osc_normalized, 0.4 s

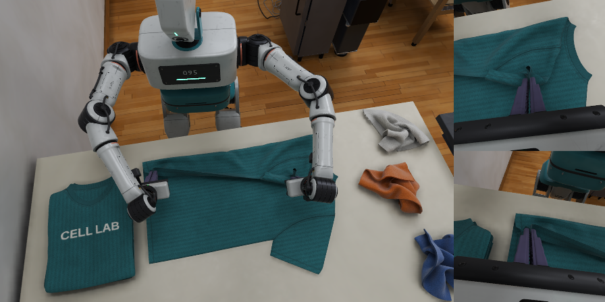R 434 -153 840, -69 -7 -72, -10 100 0, 3. L 490 338 851, -47 -5 -88, -10 99 0, 5. Base. Camera 887 98 1871, -46 1 -89, 6 100 -2

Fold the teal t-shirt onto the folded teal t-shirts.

[-0.063, -0.005, 0.108, -0.013, 0.040, -0.004, 0.98, -0.104, -0.009, 0.253, -0.009, 0.020, 0.000, 0.94, 0.000, 0.000, 0.000]
